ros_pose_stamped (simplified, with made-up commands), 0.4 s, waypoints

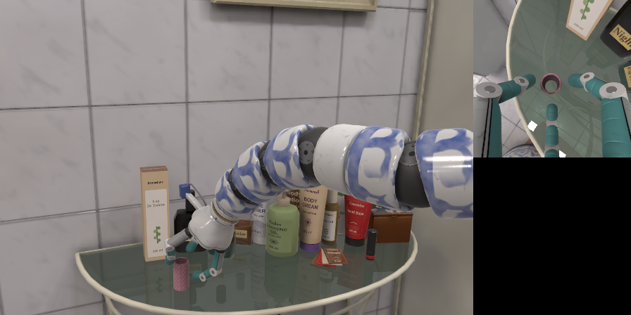R 749 222 826, 51 32 -80, 13 -95 -30, 52, tips 0 -34 147, 29 17 147, -30 17 147. Camera -9 441 1238, 89 -38 -25, -39 -92 1
pose: {position: {x: 0.7486, y: 0.2221, z: 0.8264}, orientation: {x: -0.948, y: -0.022, z: -0.271, w: 0.163}}
gripper: {position: 0.0524}
thumb: {thumb_x: 0.0000, thumb_y: -0.0342, thumb_z: 0.1467}
index: {index_x: 0.0294, index_y: 0.0171, index_z: 0.1466}
middle: {middle_x: -0.0298, middle_y: 0.0171, middle_z: 0.1467}

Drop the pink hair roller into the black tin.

pose: {position: {x: 0.7577, y: 0.2298, z: 0.8086}, orientation: {x: -0.948, y: -0.023, z: -0.270, w: 0.166}}
gripper: {position: 0.0532}
thumb: {thumb_x: 0.0000, thumb_y: -0.0349, thumb_z: 0.1470}
index: {index_x: 0.0298, index_y: 0.0172, index_z: 0.1471}
middle: {middle_x: -0.0300, middle_y: 0.0174, middle_z: 0.1468}
